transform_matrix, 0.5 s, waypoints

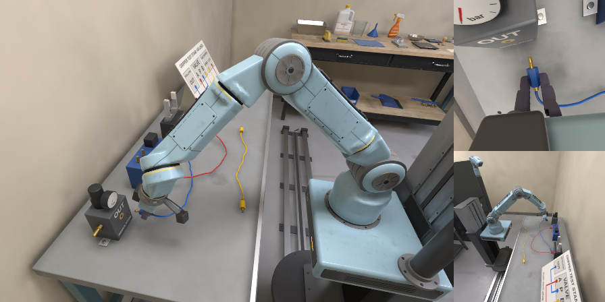R 652 200 67, 37 0 -93, -1 -100 0, 15. Camera 383 562 608, 12 -78 -62, -98 -18 4
matrix: 0.930 -0.011 0.368 0.652 -0.012 -1.000 0.000 0.200 0.368 -0.004 -0.930 0.067; gripper: 0.015

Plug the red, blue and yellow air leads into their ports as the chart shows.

matrix: 0.930 -0.020 0.368 0.676 -0.020 -1.000 -0.003 0.223 0.368 -0.004 -0.930 0.067; gripper: 0.000
